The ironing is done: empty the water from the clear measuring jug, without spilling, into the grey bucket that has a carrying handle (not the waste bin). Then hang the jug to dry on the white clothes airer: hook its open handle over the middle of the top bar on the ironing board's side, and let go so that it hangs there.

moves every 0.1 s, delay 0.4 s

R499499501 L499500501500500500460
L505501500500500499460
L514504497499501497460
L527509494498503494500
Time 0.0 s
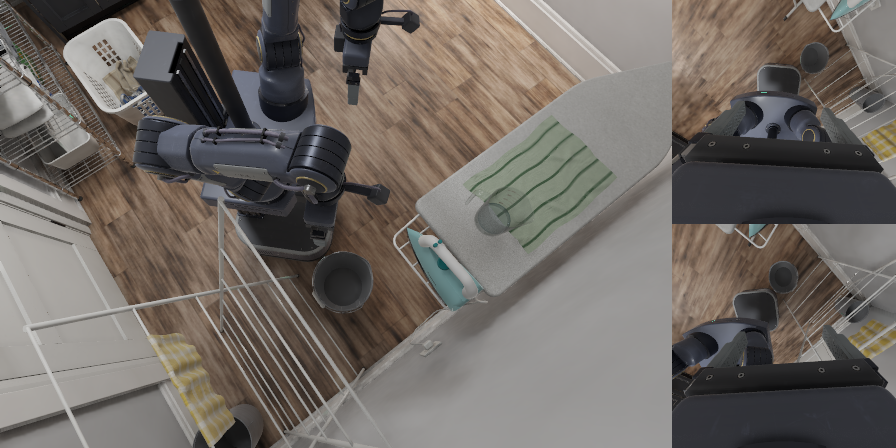C574 R494670303500600500485500401110e426644325 L510670377500600500485500401110e473642439

L539514491498504491500
L548517488497504489460
L551518486497505489465
L551518487496505489500
L552519487496505488500
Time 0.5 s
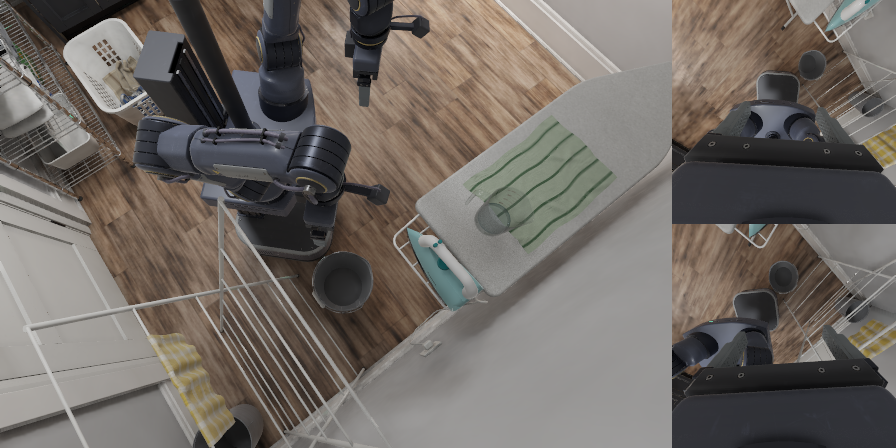C574 R494670303500600500485500401110e426644324 L520674374508600498481500402081e475642437

L550518487496505488500
L550518486496505489500
L551519486495505489500
L551520486495505489500
L549520486495505489500
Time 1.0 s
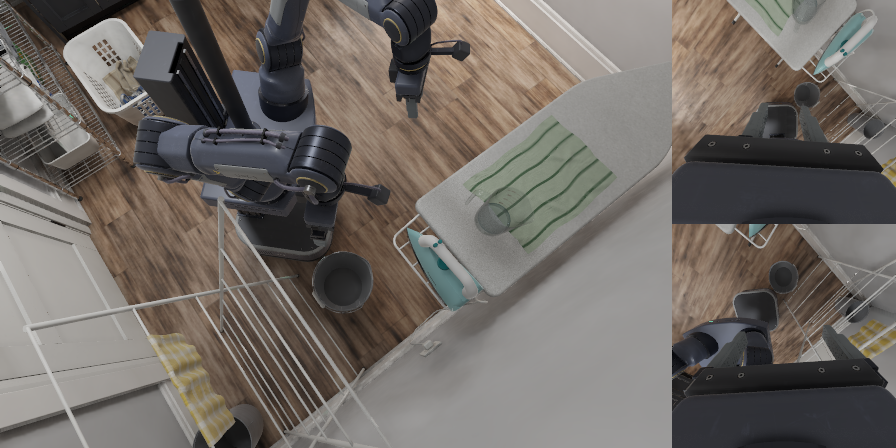C574 R494670303500600500485500401110e426644324 L545683367525597492473498404046e481645432

L549520486494505489500
L549521486494505489500
L549522486494505489500
L547522486494505490500
L547523486494505490500
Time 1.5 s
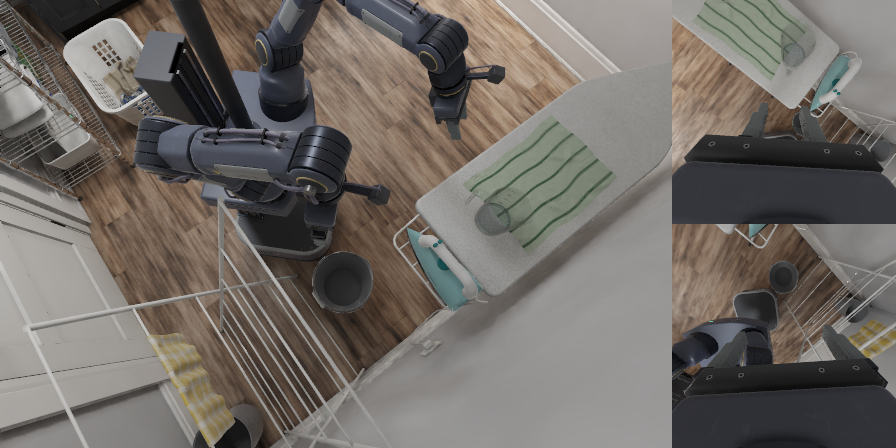C574 R494670303500600500485500401110e426644324 L572694359541589481464497407046e491650426

L547525486494505491500
L545527486493505491500
L544530487493504491500
L541532488494504492500
L535534489495504493500
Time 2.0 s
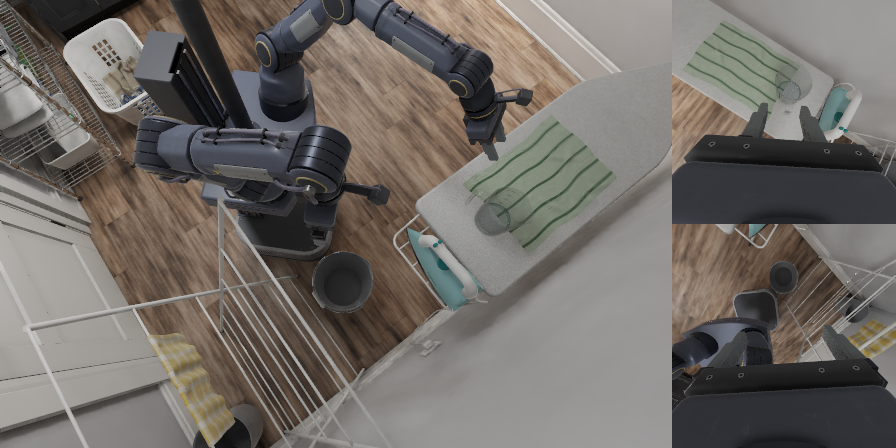C574 R494670303500600500485500401110e426644325 L598706352554579469455495411046e504659420

L527533491496503495500
L517528494497502497500
L508519497498501498500
L502510500
hold
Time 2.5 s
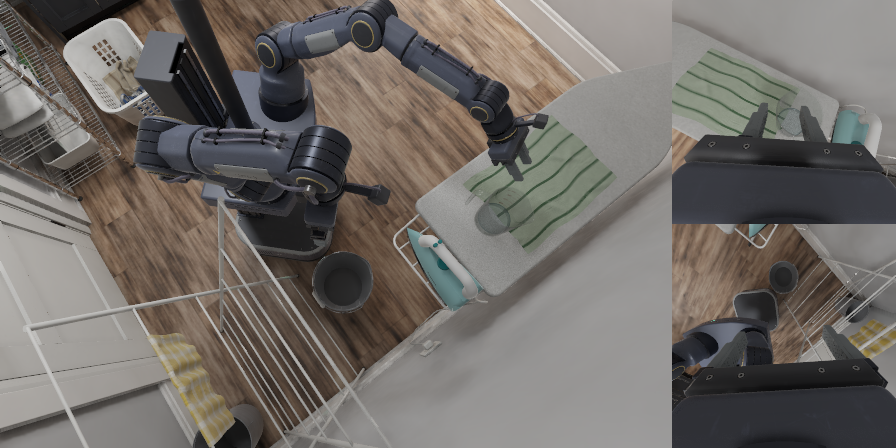C574 R494670303500600500485500401110e426644325 L619724345560568458448494415046e519675416

hold
L499499501
hold
hold
hold
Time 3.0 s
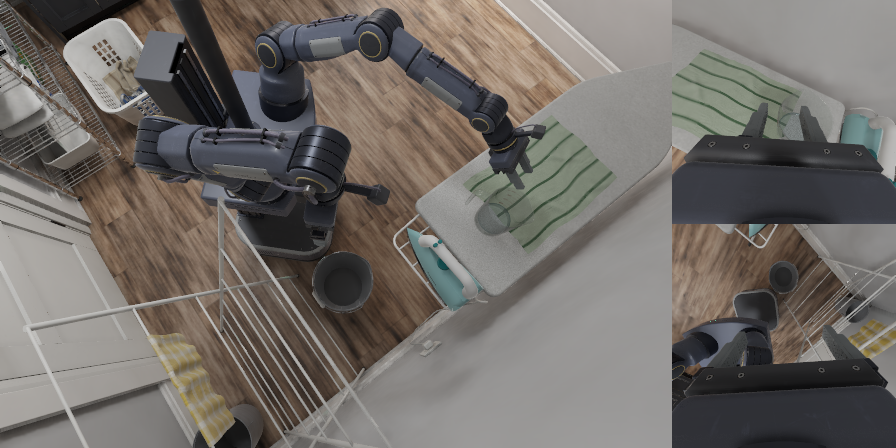C574 R494670303500600500485500401110e426644325 L623731343561565456446493416046e524681415

hold
L498498502
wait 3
L501505501
L503513500
L506524498
L509530495
L509532494
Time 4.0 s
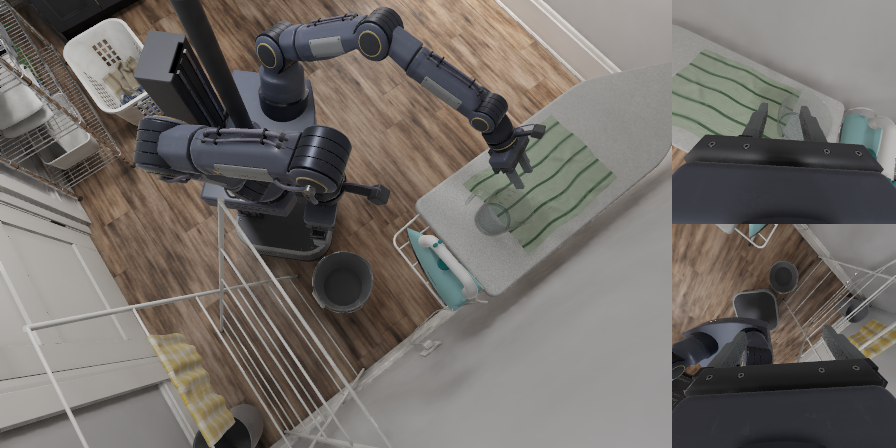C574 R494670303500600500485500401110e426644325 L623731344561566456446493416046e523681415

L509528495
L507523496
L505518496
L503512497
L502507499
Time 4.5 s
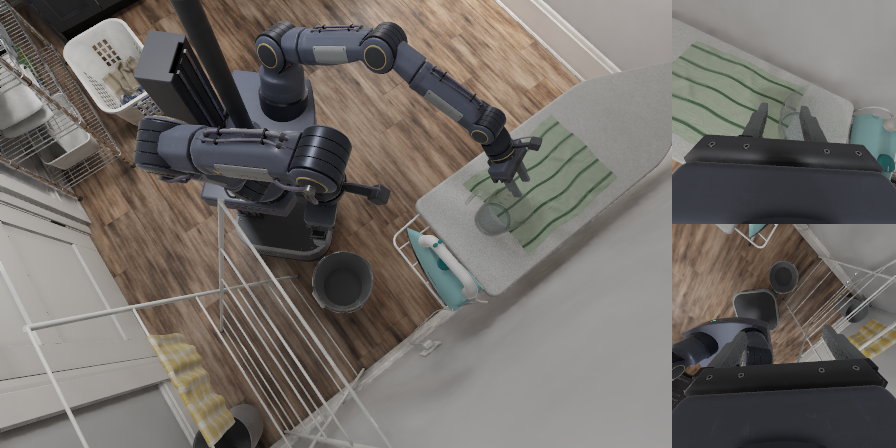C574 R494670303500600500485500401110e426644325 L627745341561566456447493416046e528693411

L501502501
hold
hold
hold
L499499501500500500460
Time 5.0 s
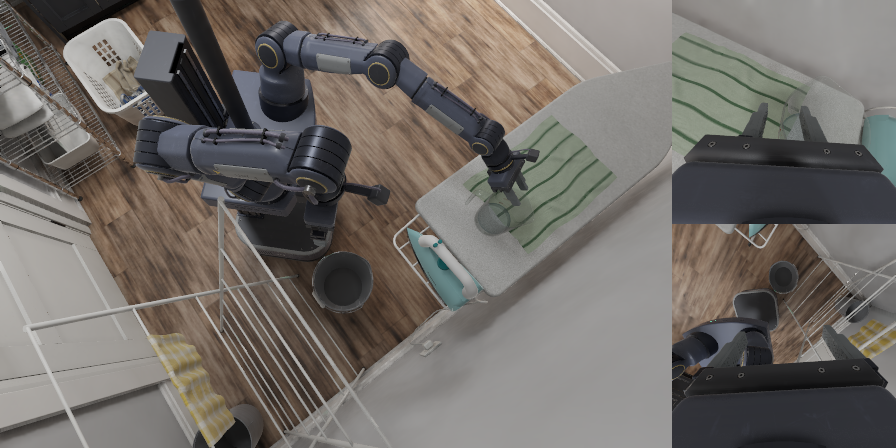C574 R494670303500600500485500401110e426644325 L630753339561566456446493416046e530700409

L499499501500500500460
L499499501500500500460
L499499501500500500460
L498499501500500500472
hold
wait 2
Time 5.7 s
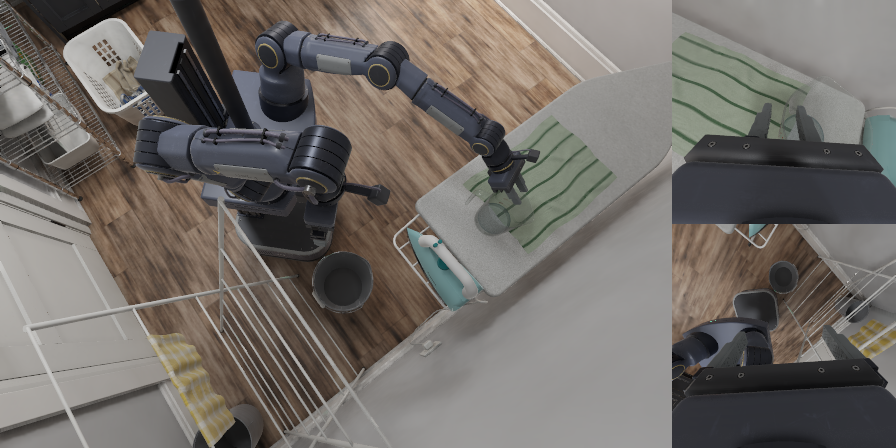C574 R494670303500600500485500401110e426644325 L630753339561566456447493416021e530700409

hold
hold
L499496501
L498491501
L492485503499498499500
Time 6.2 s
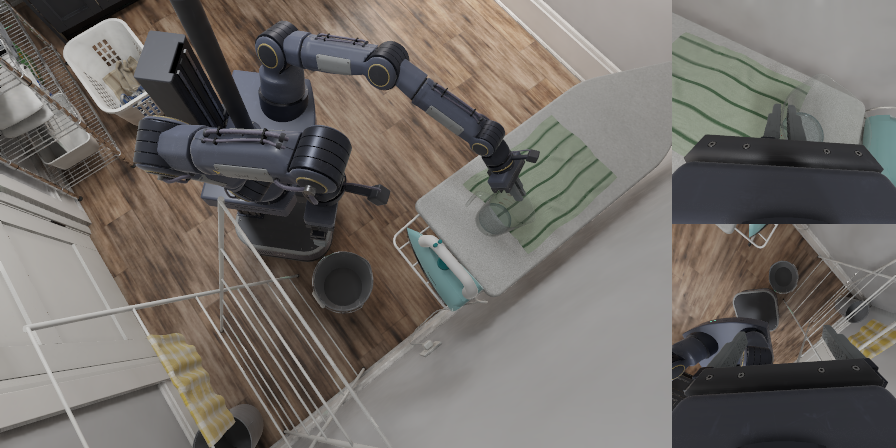C574 R494670303500600500485500401110e426644325 L630753339561566456447493416009e530700409

L482482507499494499500
L469484511499490500500
L459491515499486501500
L461499517500484501500
L470507515500484501500
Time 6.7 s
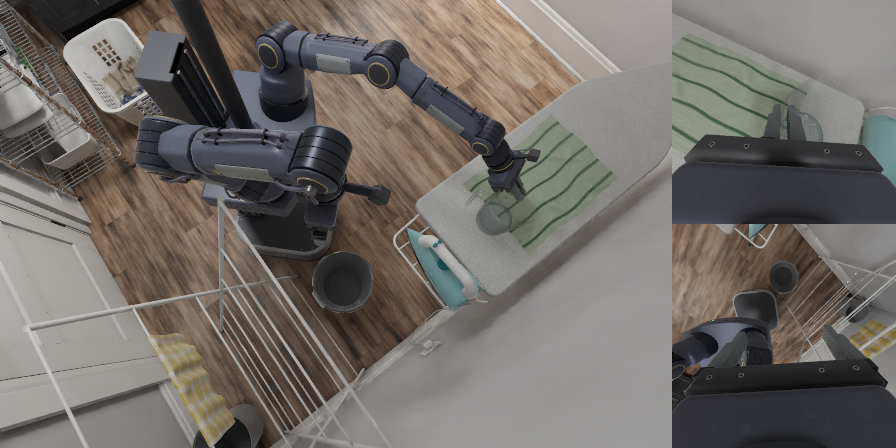C574 R494670303500600500485500401110e426644325 L629751339562566457447494415009e529697409

L484511509499488501500
L492513505499493500500
L497509502
L498504501
hold
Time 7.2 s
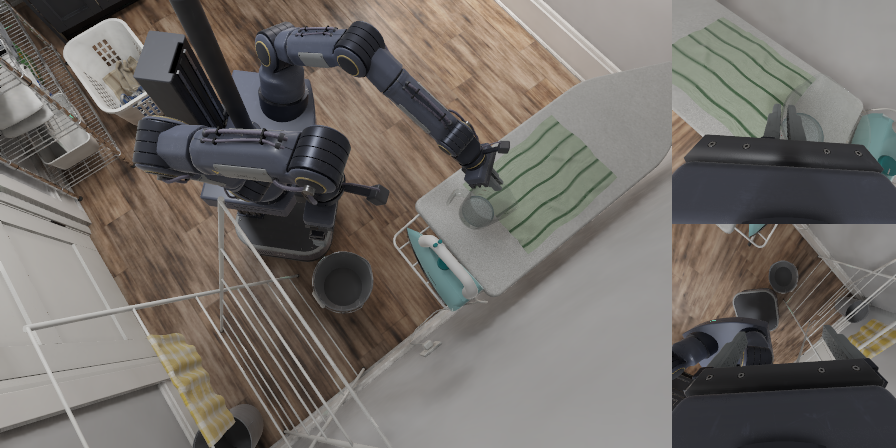C574 R494670303500600500485500401110e426644325 L611749346571565474471494404009e508677397

L499499501
hold
L499500501500500500531
hold
hold
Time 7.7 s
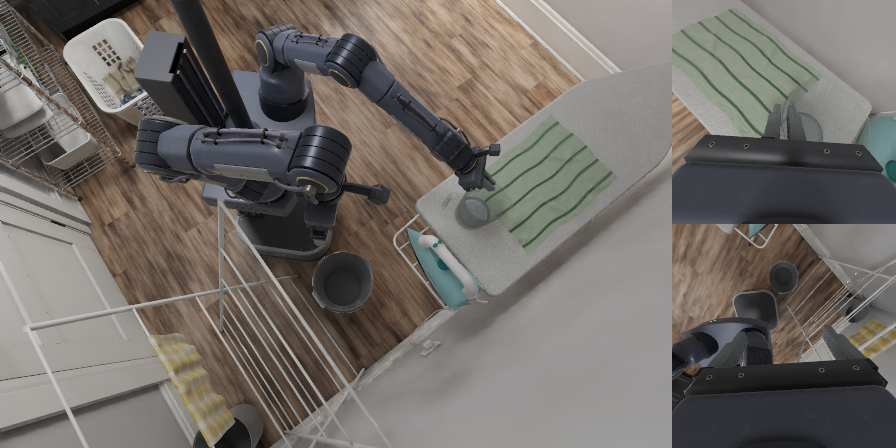C574 R494670303500600500485500401110e426644325 L610753347572565477475493403009e507678394

hold
hold
L499499501
hold
hold
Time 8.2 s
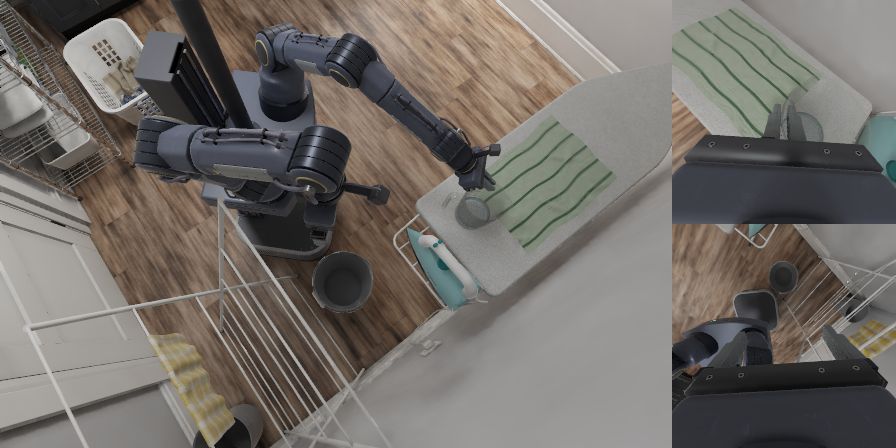C574 R494670303500600500485500401110e426644325 L610753347572565477475493403015e507678394

L500500501500502502500
L501501501501504504500
L503502500503508506500
L503504499504512509500
L504503499504514510500
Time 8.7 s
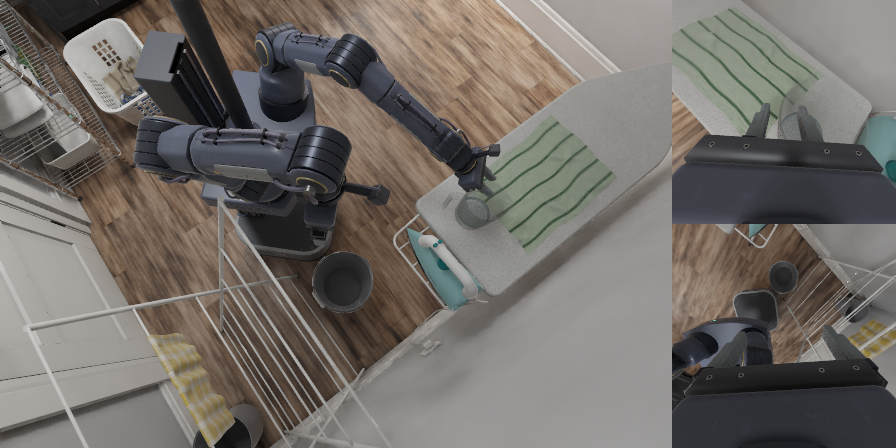C574 R494670303500600500485500401110e426644325 L610753347572565477475493403040e507678394

L504503499504514511500
L503503498504513510500
L502503499503511508500
L500502500501507505500
hold
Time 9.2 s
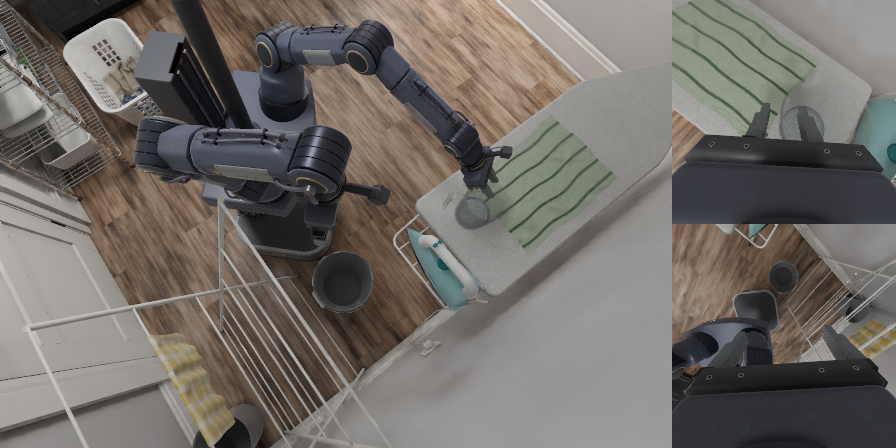C574 R494670303500600500485500401110e426644325 L612755346557576469458494409040e521683409

hold
L499499500500500500500
hold
L499499501
L499498501500500500460
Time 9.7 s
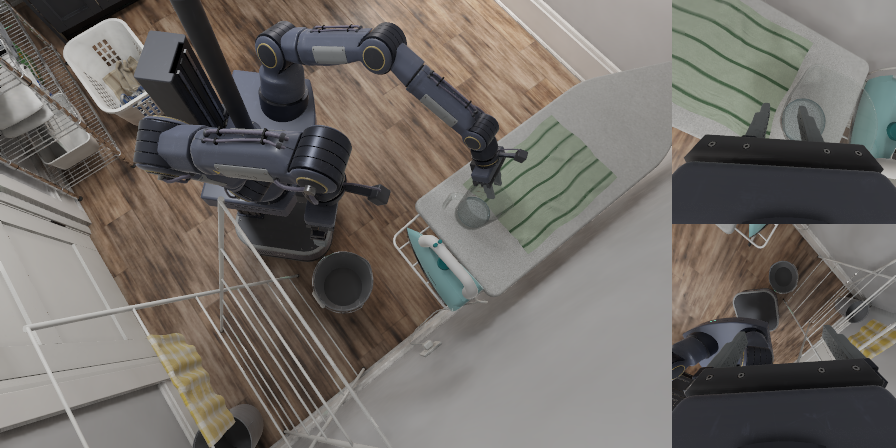C574 R494670303500600500485500401110e426644325 L613756345544583465447493415040e526688412

hold
L499499501
hold
hold
hold
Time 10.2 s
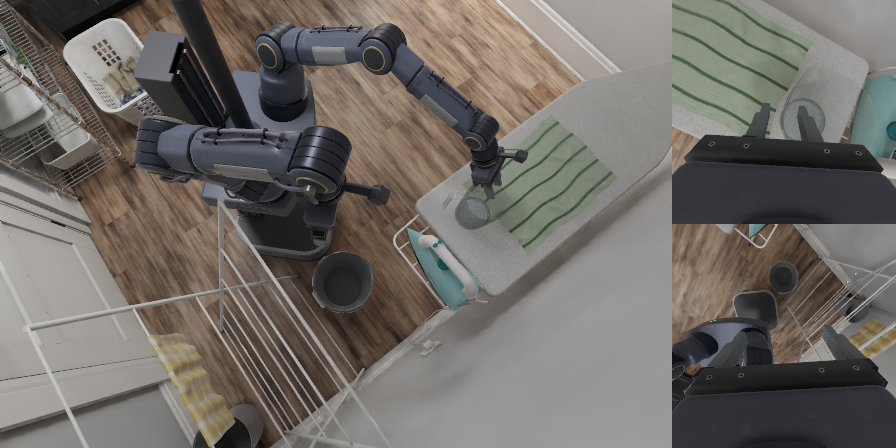C574 R494670303500600500485500401110e426644325 L613756345544583466447493415040e526689411

hold
hold
hold
hold
R498499503500500499500 L498496502
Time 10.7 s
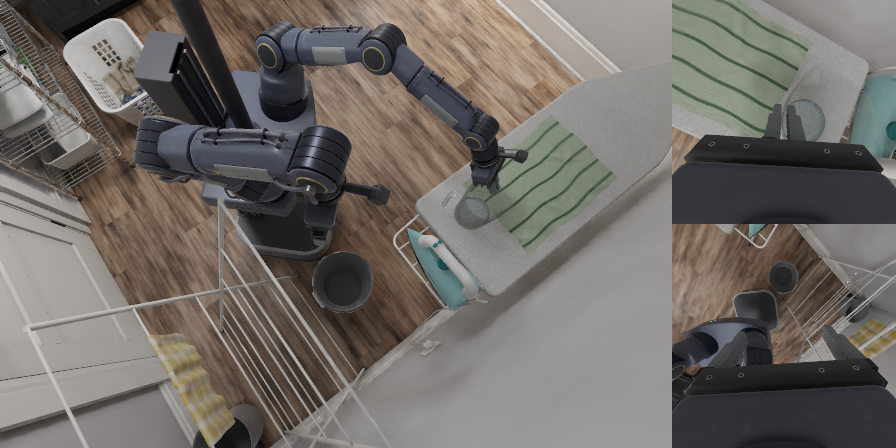C574 R494670303500600500485500401110e426644325 L613756345544583466447493415008e526689411

R498497505499500498500 L496491503
R497494509499500496500 L490483507
R496491513499500494500 L479477514499499500500
R495487518499500491500 L467475521499498501500
R495484521498500489500 L456476524500497501500
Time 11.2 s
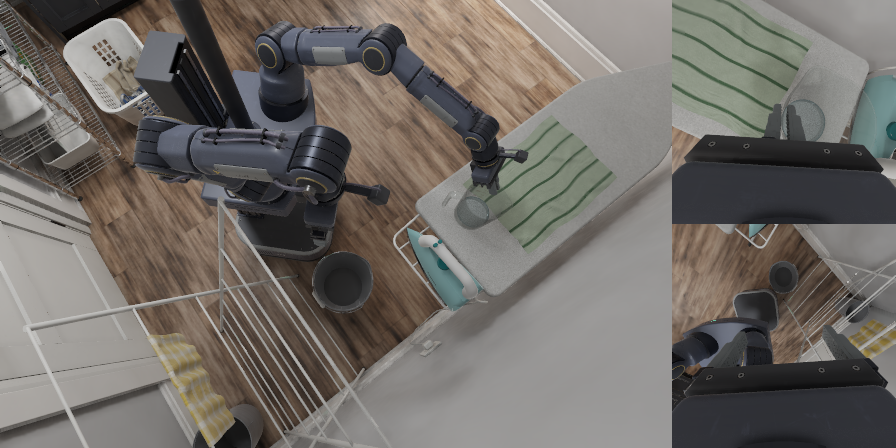C574 R494670303500600500485501401110e426644325 L613756345544583466447493415008e526688411

R495482524498500488500 L451481524500496502500
R494481526498500487500 L448486522500496502500
R494480528498500485500 L447491520500495503500
R494478530498500484500 L444495517500495504500
R493477530498500484500 L443500512500494505500
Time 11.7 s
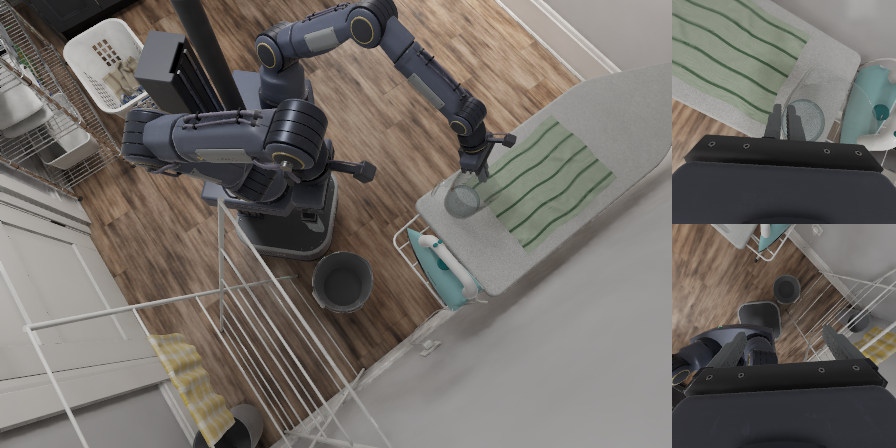C574 R492664311515599498485500401110e417645331 L598745354545583468450493414008e513666420

R493477530498500484500 L443506506500493505500
R493478529498500485500 L444511500500492506500
R493478528498500486500 L445516494500491507500
R493479527498500490500 L448519487500491507500
R493481525499500495500 L451523480500491508500
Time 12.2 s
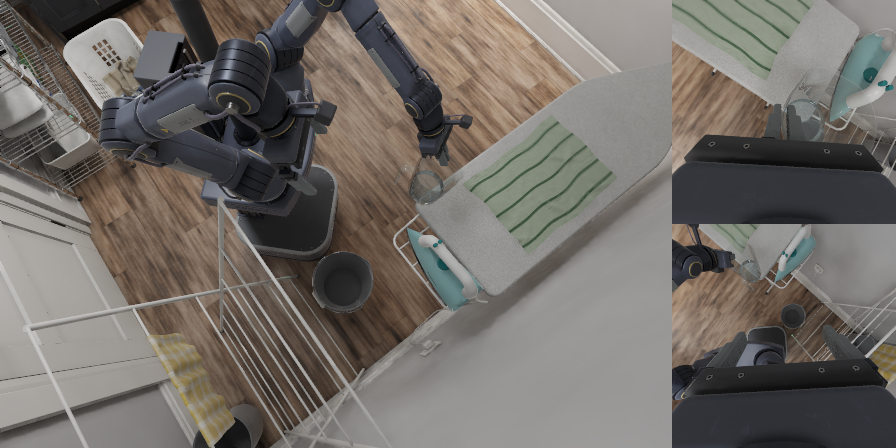C574 R490654324539592494485500401110e406649336 L572743362543585472458491410008e497653425

R493485521 L456525474499491509500
R494488518 L459527470498490510500
R496491514 L462526467498491510500
R497493511 L462527464497491511500
R498496507 L464526464497492511500
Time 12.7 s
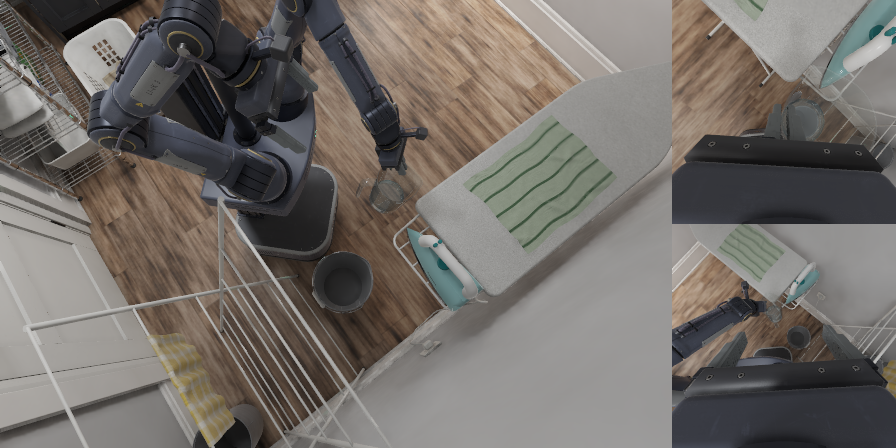C574 R486642340557582491484500401110e400651342 L542754356536591479476488404008e481651412

R498498504 L465526463496492512500
L466524464495492512500
L468522466495492512500
L473517472496494510500
L481510481496496508500
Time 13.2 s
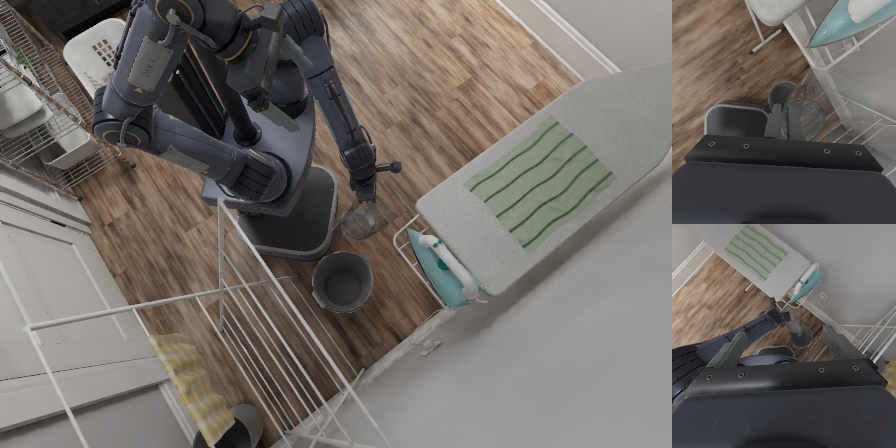C574 R485639345557582491484500401110e402651343 L524767340524595482494483402008e479658398

L489505490497498505500
hold
hold
hold
hold
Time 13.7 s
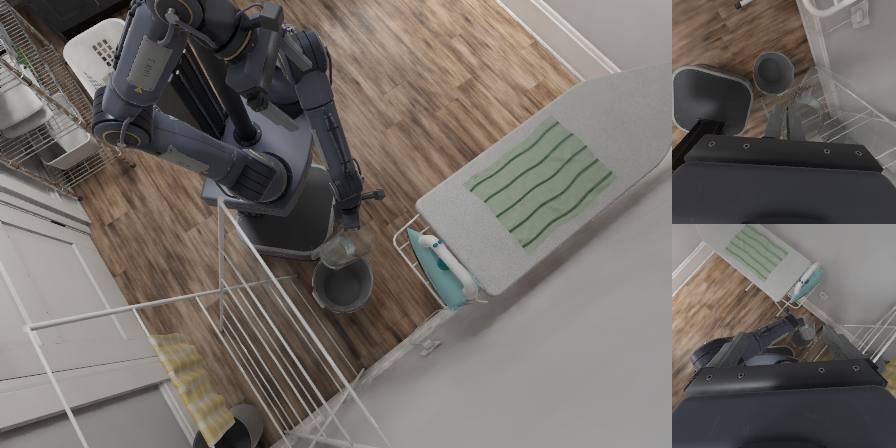C574 R484639345557582491485500401110e401651343 L508779323507597478510477403008e482667388

L499498501498500501500
R499499503 L500498501
hold
L500498500
hold
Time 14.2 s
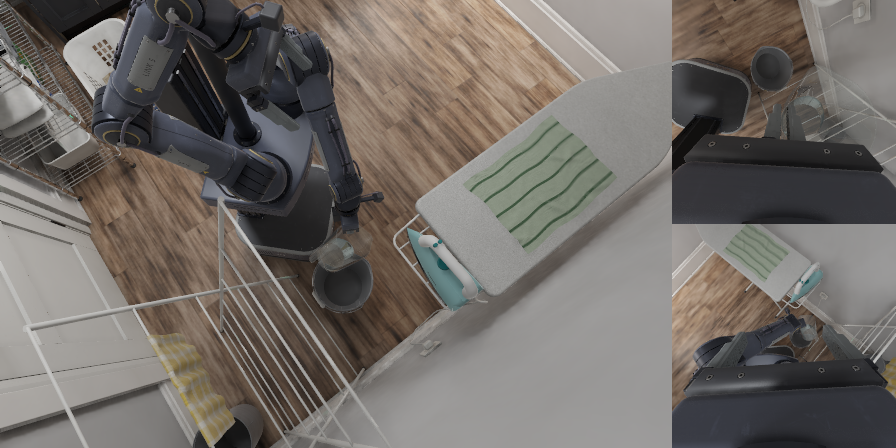C574 R484639345557582491485500401110e401651343 L508779323507597477511477403008e482668387

hold
hold
R499501502 L500500501
R499504502e499505503 L500503501e499504500
R499508501e500509503 L499507501e498509500
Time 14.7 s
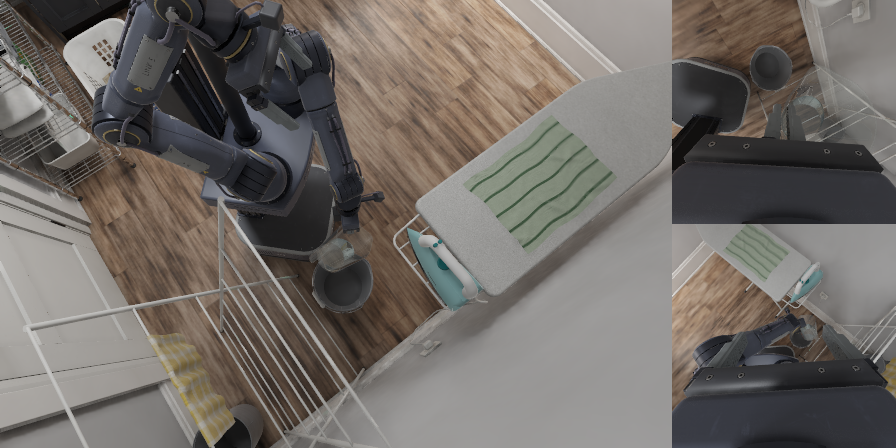C574 R484639345557582491485500401110e402651344 L508779323506597477511476403008e482668388

R499511502e501513501 L499510501e499512501
R500514502e501515499 L500513501e501514502
R500518502e500519500 L500516501e502518502
R499521501e499521500 L499519501e502520502
R499524502e497523500 L499523501e502522500
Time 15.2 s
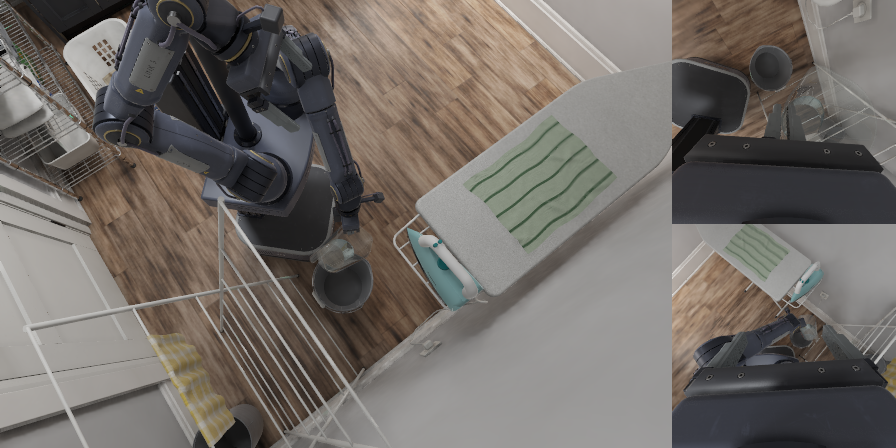C574 R484641345557582491485500401110e401653344 L508781323506597477511476403008e482670387

R499525502e496523500 L500524501e503523499
R499524502e497523500 L500523501e503523500
R500520502e500521500 L499519501e502520502
R500520502e500521500 L499519501e501520501
R499520501e500521500 L499518501e501520501
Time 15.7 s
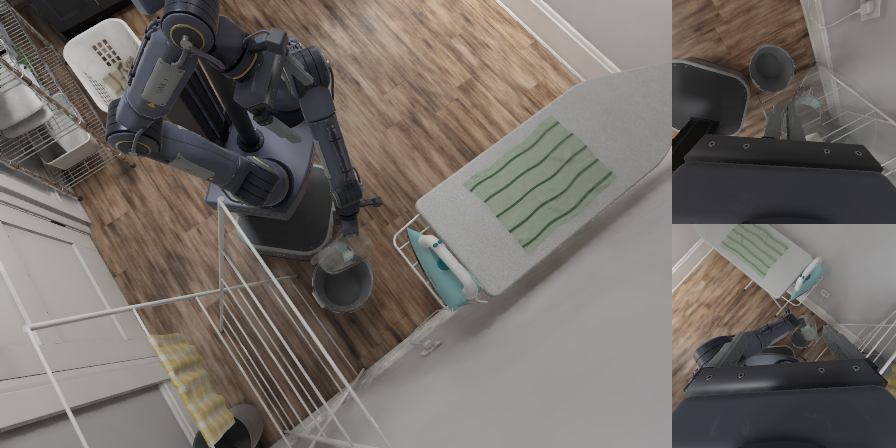C574 R484651345557582491485500401110e401662344 L508791323506597477511476404008e482679387

R499520501e500521500 L500519500e501520501
R499520502e500521500 L500519500e502520501
R500520502e500521500 L500519501e502521502
R499520502e500521500 L499519501e502520502
R499520501e500521500 L499519501e501520502
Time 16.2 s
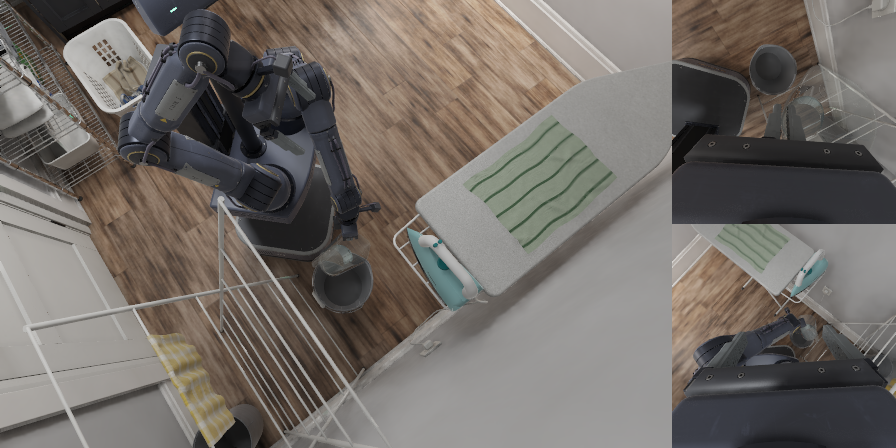C574 R484663345557582491485500401110e400674344 L508804323506597477511476403008e482691387

R499520501e500521500 L499519501e501520502
R500520502e500521500 L500519501e502520501
R500521502e499522500 L500520501e502521501
R499520502e500521500 L500519501e502520501
R499519501e500521500 L499517500e501519502
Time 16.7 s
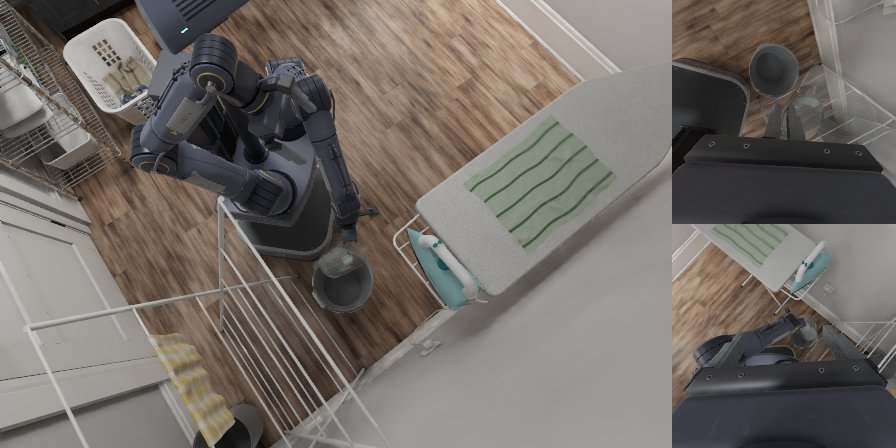C574 R484675345557582491485500401110e400687344 L508816323506597477511476403008e482704387

R499520502e500521500 L499518500e501520502
R500520502e500521500 L499518501e501520502
R500519502e500521500 L500518501e502520502
R500521501e499522500 L500520501e502521501
R499521501e499522499 L500520500e502521501
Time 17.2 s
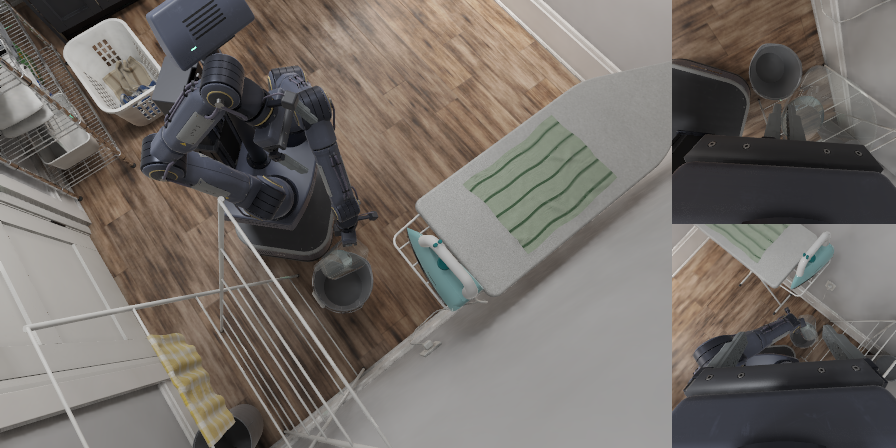C574 R484685345557582491485500401110e400696344 L508826323506597477511476403008e482713387

R499520501e500521499 L499519501e501520501
R499519502e501521500 L499518501e501520502
R500521502e500521500 L499519501e502520502
R500522502e499522500 L500521500e502521501
R499520501e500521500 L500519500e502520501
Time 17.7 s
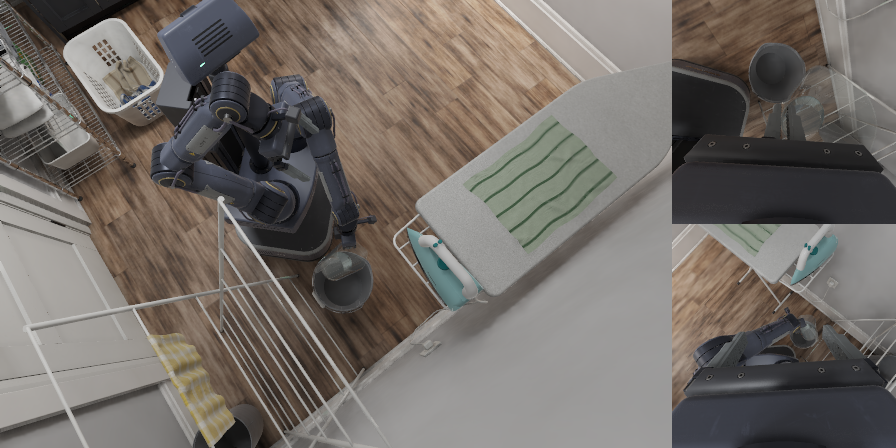C574 R484697345557582491485500401110e400709344 L509838323506597477511476403008e482726387

R499520501e500521500 L500518501e501520502
R499519501e500521500 L499517501e501519502
R500521502e499521500 L499520501e502521501
R500520502e500521500 L499519500e502521501
R499520501e500521500 L500519500e502520501
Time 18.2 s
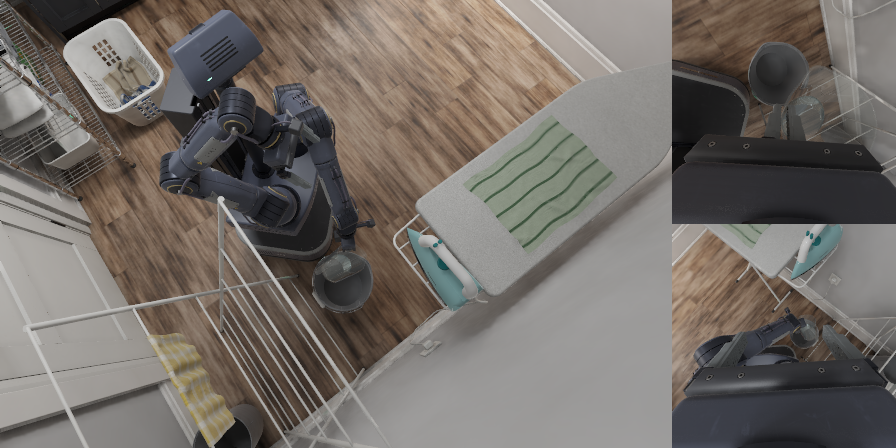C574 R484709345557582491485500401110e400721344 L508849323506597477511476403008e482738387

R499520501e500521500 L500518500e502520502
R499520502e500521500 L500519501e502520502
R500520502e500521500 L500519501e501520502
R500521501e500521500 L499520501e501521501
R500519501e501521500 L499518500e501520502
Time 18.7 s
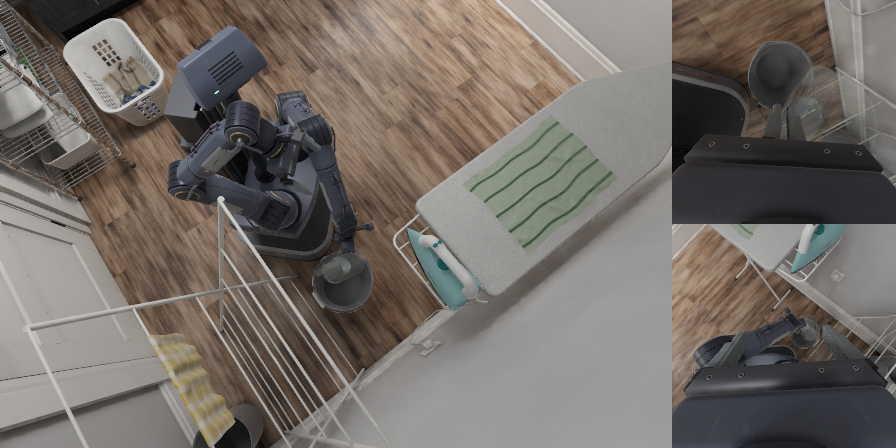C574 R484719345557582491485500401110e400729344 L508859323506597477511476403008e482747387

R499516501e503520500 L499515500e501519503
R499512501e504517499 L500511500e501515504
R499510502e502512499 L500508500e501511503
R500507502e500507500 L500505501e501507501
Le502503501
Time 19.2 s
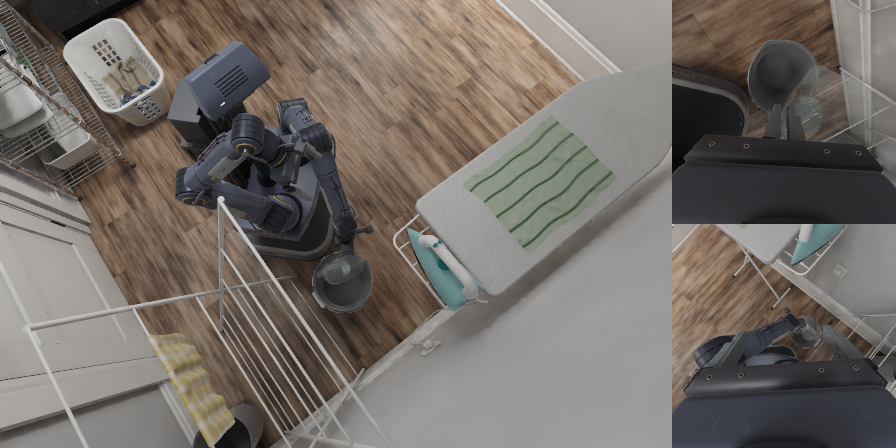C574 R484730345557582491485500401110e400741344 L508870323506597477511476403008e482758387

hold
hold
hold
L493506499498500502500
L486515497498500504500
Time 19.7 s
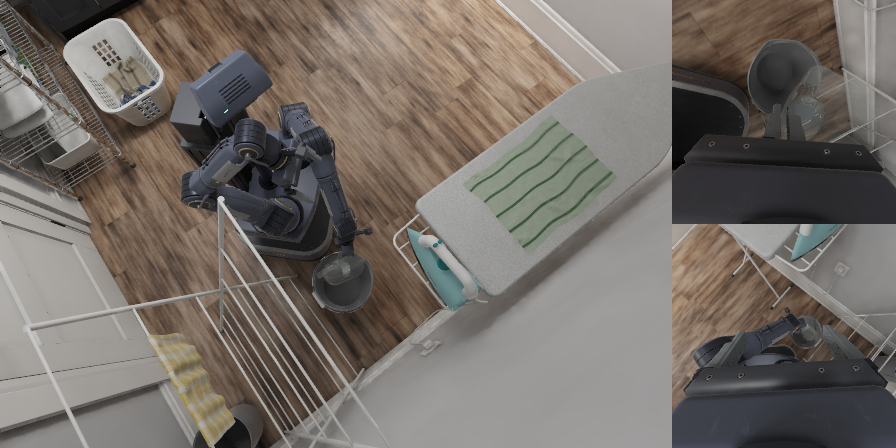C574 R484734345557582491485500401110e402746344 L508875323506597477511476403008e482763388

L477527494497500508500
L469535492496499511500
L465541491494499514500
L466541491493500516500
L473536492493500517500
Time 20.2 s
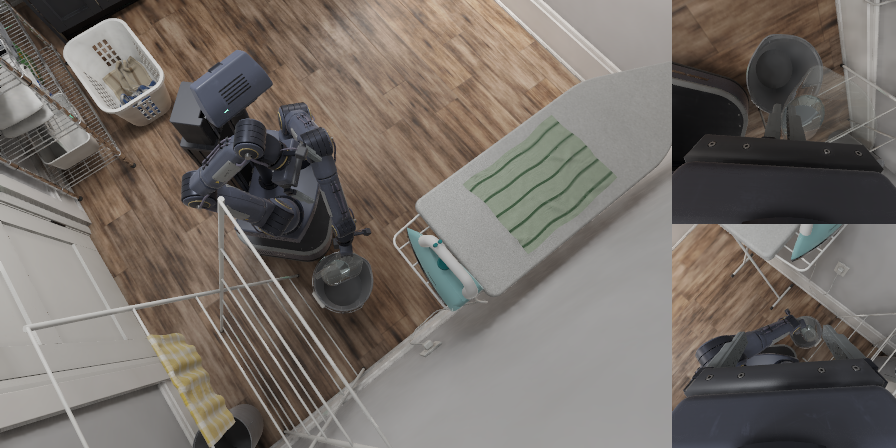C574 R484734345557582491485500401110e402746344 L505879322503597476512475404008e484766385

L479528494494500516500
L486519496494500515500
L491514497494499513500
L496509498494499511500
L497507499495500510500
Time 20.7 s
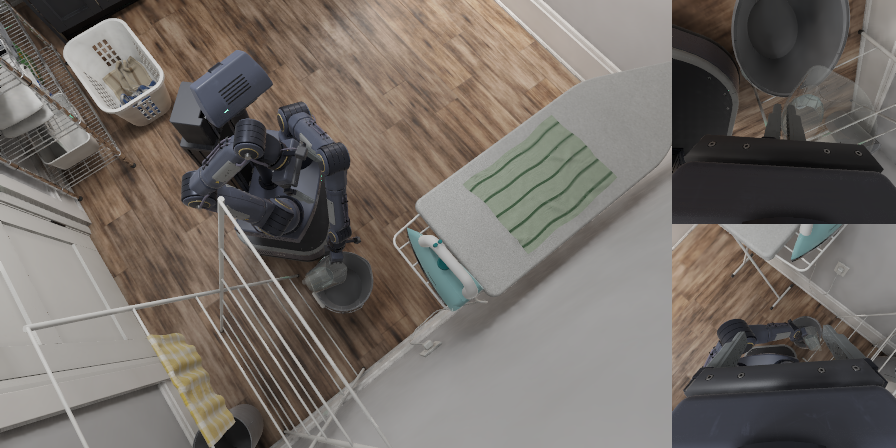C574 R484734345557582491485500401110e402746344 L489900317478592467519471406008e502784383

L499505500495500510500
L499504500495500510500
L500504501495500510500
L500503501496500509500
L501502501496500509500
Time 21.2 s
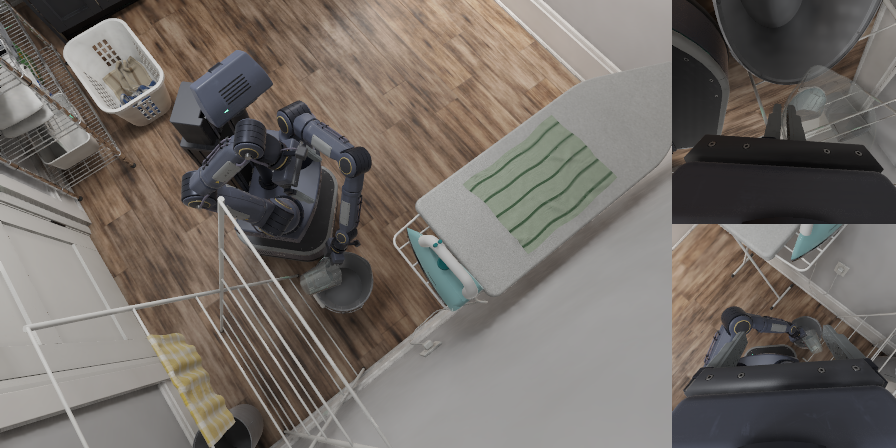C574 R484734345557582491485500401110e402746344 L485906316461583460526468409008e515796388

L501501500496500509500
L501501501496500510500
L501501501495500510500
L502501501495500509500
L502500501496500509500
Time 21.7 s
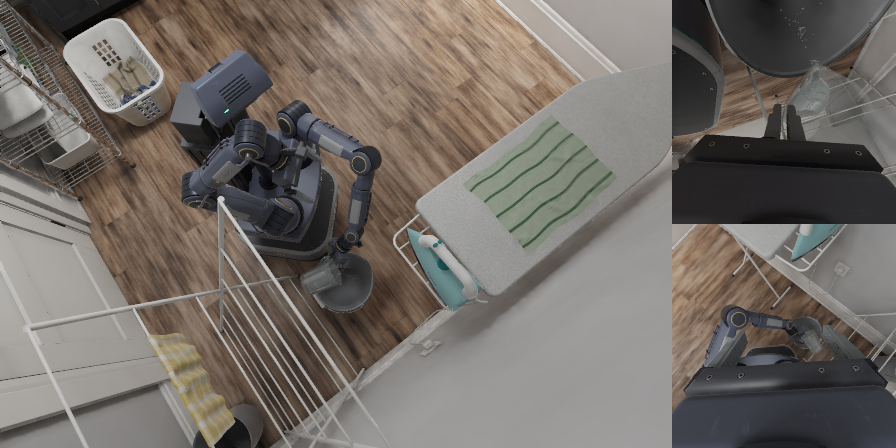C574 R484734345557582491485500401110e402746344 L485909316448573455531467411008e524809395

L502499501496500509500
L503500502496499509500
L503500502496499509500e505524511
L502499502495500510500
L503499502495500510500
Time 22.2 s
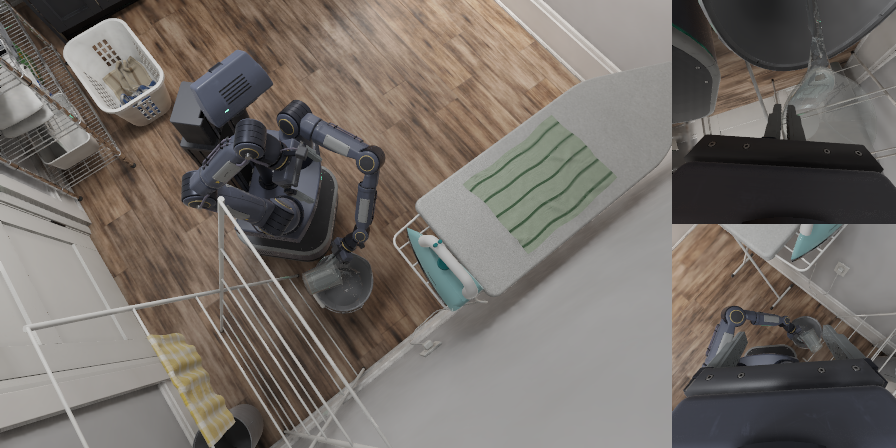C574 R484734345557582491485500401110e402746344 L486910316437560451536467413008e530821401

L503499502496500510500
L504498502496500511500
L504498502495500511500
L504498502496500510500
L502498502497500508500
